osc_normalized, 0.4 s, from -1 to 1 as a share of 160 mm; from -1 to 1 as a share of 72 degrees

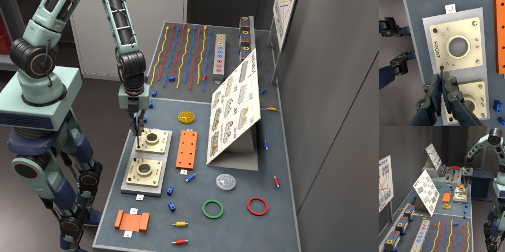R 363 -48 132, -1 0 -100, 100 9 -1, 4. Base. Camera 589 -889 1001, -4 71 -70, 99 9 4

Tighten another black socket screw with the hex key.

[0.001, -0.002, -0.001, -0.002, -0.005, -0.688, 1.00, 0.000, 0.000, 0.000]
